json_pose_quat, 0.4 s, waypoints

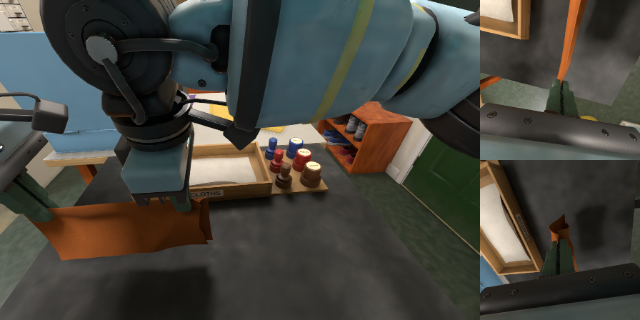R 451 56 961, 15 0 -99, -99 0 -15, 3. L 449 243 961, 15 0 -99, -99 0 -15, 2. Base. Camera 245 -8 1177, 81 -7 -59, -9 -100 0
{"right": {"position": [0.451, 0.056, 0.961], "rotation": [0.053, -0.706, 0.704, -0.054], "gripper": 0.003}, "left": {"position": [0.449, 0.243, 0.961], "rotation": [0.053, -0.705, 0.705, -0.055], "gripper": 0.002}, "base": [0.000, 0.000, 0.000]}

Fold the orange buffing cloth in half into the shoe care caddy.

{"right": {"position": [0.514, 0.032, 1.025], "rotation": [0.117, -0.698, 0.696, -0.120], "gripper": 0.005}, "left": {"position": [0.512, 0.219, 1.025], "rotation": [0.116, -0.696, 0.698, -0.120], "gripper": 0.000}}
